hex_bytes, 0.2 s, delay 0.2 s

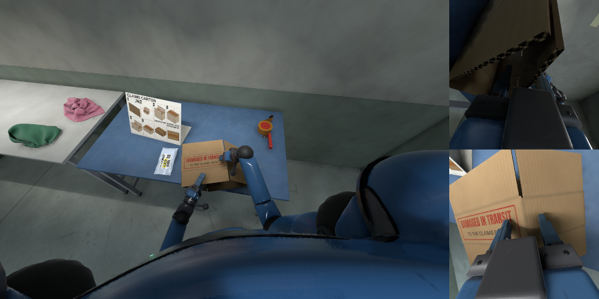R 9 756 445, -37 85 38, 93 35 13, 60. L -116 762 327, 40 -1 91, 0 -100 -1, 51. Base. Head -12 56. Camera 896, 0 83 56, 100 0 0

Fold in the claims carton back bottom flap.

8008008008008008005C98088017FB800800800E20800800800800800
